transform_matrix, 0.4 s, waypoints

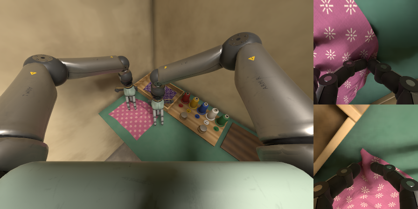R 489 -3 829, -1 1 -100, -100 -9 1, 13, tips 0 -17 145, 23 96 134, 0 14 146, -23 96 134. L 600 182 819, 0 0 -100, 100 6 0, 0, tips 0 11 143, 23 -78 145, 0 -4 145, -23 -78 145. Base. Head 0 56. Camera 125 1 1458, 56 0 -83, 0 -100 0
right matrix: 0.090 -0.996 -0.011 0.489 -0.996 -0.090 0.008 -0.003 -0.009 0.011 -1.000 0.829; gripper: 0.013; thumb: 0.000 -0.017 0.145; index: 0.023 0.096 0.134; middle: 0.000 0.014 0.146; ring: -0.023 0.096 0.134
left matrix: -0.064 0.998 -0.004 0.600 0.998 0.064 -0.004 0.182 -0.004 -0.005 -1.000 0.819; gripper: 0.000; thumb: 0.000 0.011 0.143; index: 0.023 -0.078 0.145; middle: 0.000 -0.004 0.145; ring: -0.023 -0.078 0.145
base: 0.000 0.000 0.000
head: 0.001 0.977

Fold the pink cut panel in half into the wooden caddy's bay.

right matrix: 0.094 -0.995 -0.017 0.490 -0.996 -0.094 0.010 -0.001 -0.012 0.016 -1.000 0.830; gripper: 0.026; thumb: 0.000 -0.023 0.145; index: 0.023 0.103 0.129; middle: 0.000 0.021 0.147; ring: -0.023 0.103 0.129
left matrix: -0.064 0.998 -0.005 0.600 0.998 0.064 -0.004 0.183 -0.004 -0.005 -1.000 0.819; thumb: 0.000 0.000 0.138; index: 0.023 -0.078 0.146; middle: 0.000 0.013 0.135
